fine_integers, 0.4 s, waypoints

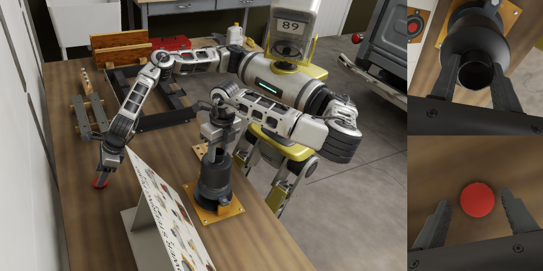R 657 -205 46, 38 -18 -91, -42 -91 0, 61. L 399 71 200, 0 0 -100, -100 2 0, 36. Base. Camera 913 547 828, -54 -57 -63, -76 65 6
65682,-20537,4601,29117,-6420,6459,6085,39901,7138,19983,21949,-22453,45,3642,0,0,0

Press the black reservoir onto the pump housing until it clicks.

65672,-20533,4609,29117,-6420,6460,6085,39856,7138,19117,21946,-22461,54,2852,-12,0,-1
